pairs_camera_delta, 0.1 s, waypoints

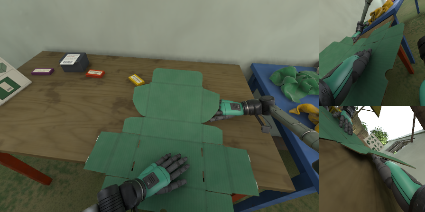R 238 61 672, -52 44 73, -85 -33 -41, 28, tips 56 104 74, 26 140 101, 5 153 102, -18 145 98, -39 120 88. L 19 273 503, 21 54 82, -76 61 -21, 33, tips 55 -104 74, 27 -146 94, 4 -157 97, -18 -148 94, -40 -123 85. Base. Head -2 40. Camera 1292, 0 -68 -73

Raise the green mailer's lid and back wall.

R: position x=-6 y=-9 z=-2 rotation rx=+5.5 ry=-1.8 rz=-1.2 grip=+1 thumb thumb_x=+0 thumb_y=+0 thumb_z=+0 index index_x=+0 index_y=+3 index_z=-4 middle middle_x=+0 middle_y=+2 middle_z=-2 ring ring_x=+0 ring_y=+0 ring_z=+0 little little_x=-1 little_y=+2 little_z=-4 | L: position x=-2 y=+8 z=+5 rotation rx=-2.1 ry=-1.8 rz=+2.0 grip=-14 thumb thumb_x=+0 thumb_y=+0 thumb_z=+0 index index_x=+1 index_y=+3 index_z=+2 middle middle_x=+1 middle_y=+6 middle_z=+7 ring ring_x=+3 ring_y=+6 ring_z=+7 little little_x=+0 little_y=+0 little_z=+0 | base forward=+0 left=+0 turn_left=+0.0
